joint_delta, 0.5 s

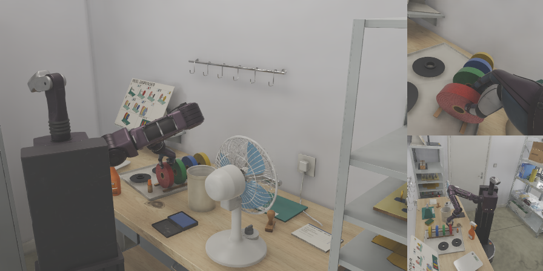R joints 25 112 -48 136 -133 71 -47, 321 -443 114, 21 4 -98, 20 -98 0, 20, tips 13 21 104, 21 53 106, 5 54 105, -8 34 52, -17 33 47. Torso joints 708. Base. Camera -1240 52 783, 87 -38 -31, -41 -91 -1

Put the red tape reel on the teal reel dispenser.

R594627515440749378372485t502518494i498489497m499491497r500500497l500500497 B500500500
